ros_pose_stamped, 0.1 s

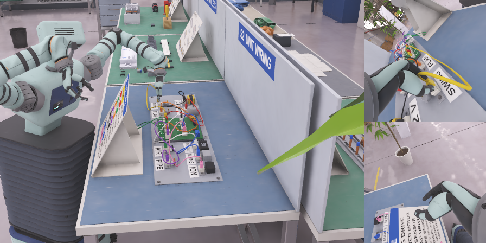R 493 -268 1125, 71 38 -60, 0 -85 -53, 17, tips 13 19 104, 13 60 105, 6 36 62. L 399 409 846, 0 -1 -100, -51 86 0, 5, tips 13 -27 104, 13 -51 106, 6 -37 55. Base. Camera 1404 -1397 1660, -40 82 -42, 90 43 -2
right_pose: {position: {x: 0.4932, y: -0.2677, z: 1.1248}, orientation: {x: -0.887, y: 0.107, z: -0.369, w: 0.257}}
right_gripper: {position: 0.0168}
right_thumb: {thumb_x: 0.0128, thumb_y: 0.0188, thumb_z: 0.1041}
right_index: {index_x: 0.0128, index_y: 0.0600, index_z: 0.1052}
right_middle: {middle_x: 0.0056, middle_y: 0.0364, middle_z: 0.0618}
left_pose: {position: {x: 0.3988, y: 0.4085, z: 0.8457}, orientation: {x: 0.263, y: -0.965, z: 0.003, w: 0.000}}
left_gripper: {position: 0.0048}
left_thumb: {thumb_x: 0.0129, thumb_y: -0.0267, thumb_z: 0.1043}
left_index: {index_x: 0.0129, index_y: -0.0508, index_z: 0.1061}
left_middle: {middle_x: 0.0056, middle_y: -0.0375, middle_z: 0.0554}
base: {forward: 0.0000, left: 0.0000, turn_left: 0.000}

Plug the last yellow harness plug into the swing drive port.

right_pose: {position: {x: 0.4932, y: -0.2678, z: 1.1247}, orientation: {x: -0.887, y: 0.107, z: -0.369, w: 0.257}}
right_gripper: {position: 0.0170}
right_thumb: {thumb_x: 0.0129, thumb_y: 0.0180, thumb_z: 0.1042}
right_index: {index_x: 0.0129, index_y: 0.0599, index_z: 0.1052}
right_middle: {middle_x: 0.0056, middle_y: 0.0366, middle_z: 0.0611}
left_pose: {position: {x: 0.3998, y: 0.4090, z: 0.8500}, orientation: {x: 0.264, y: -0.965, z: 0.002, w: 0.000}}
left_gripper: {position: 0.0000}
left_thumb: {thumb_x: 0.0127, thumb_y: -0.0338, thumb_z: 0.1024}
left_index: {index_x: 0.0140, index_y: -0.0429, index_z: 0.1040}
left_middle: {middle_x: 0.0056, middle_y: -0.0375, middle_z: 0.0556}
base: {forward: -0.0002, left: 0.0000, turn_left: 0.000}
